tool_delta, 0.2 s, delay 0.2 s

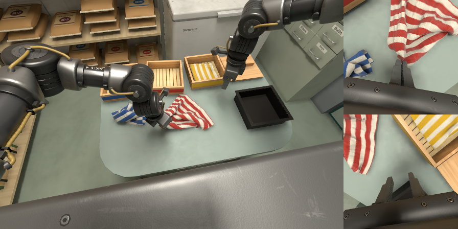R 237 542 466, 0 100 0, 34 0 94, 36. L -38 607 308, 17 96 20, 75 1 -66, 2. Camera 673, 0 87 49, 100 0 0

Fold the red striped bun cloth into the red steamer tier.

R500500500 L491508497502500494498
